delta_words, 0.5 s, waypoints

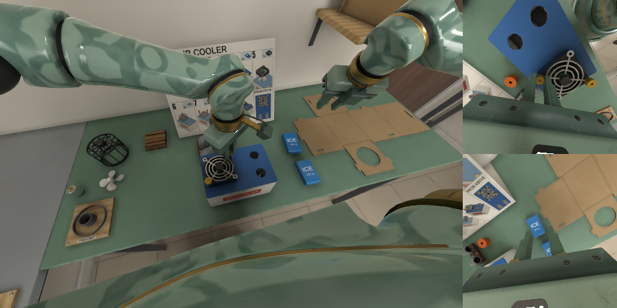R 275 303 349, 3 94 33, 99 1 -12, 30. L -8 370 233, 0 100 0, -64 0 -77, 16. Base. Camera 518, 0 85 52, 100 0 0

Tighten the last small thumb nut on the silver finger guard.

R right 0 L down 4 near 1 cw 7 close 16 B500500500
